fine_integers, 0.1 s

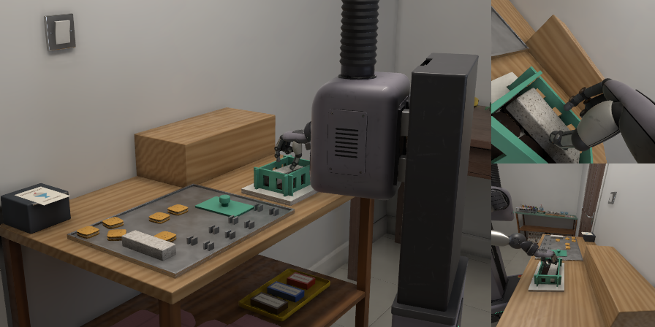R 354 -473 880, 34 -10 -93, 90 -26 36, 23, tips 12 10 104, 18 54 105, 5 37 60, -8 33 53. Base. Camera -227 1186 1421, 37 -88 -30, -92 -38 -1
35409,-47283,88008,22648,17036,3117,2289,1240,995,10438,1774,5422,10539,500,3666,5981,-827,3342,5347,0,0,0

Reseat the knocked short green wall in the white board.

35442,-47151,89237,22646,17034,3109,2852,1240,1141,10438,1279,6806,10537,500,3667,6274,-827,3342,5543,-3,3,-1
